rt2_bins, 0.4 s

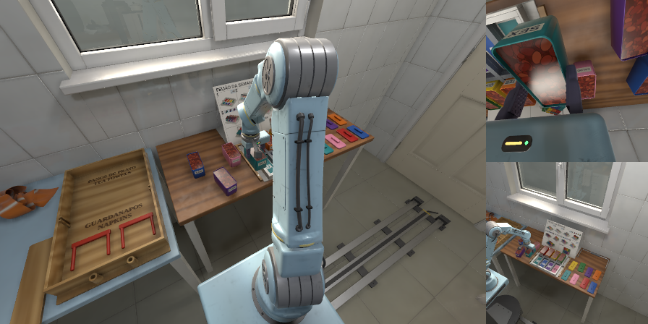R 486 -130 131, 0 1 -100, -1 100 1, 53. Base. Camera 12 147 661, 61 -32 -72, -46 -89 0

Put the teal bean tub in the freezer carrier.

0 128 75 110 128 128 128 101 128 128 128
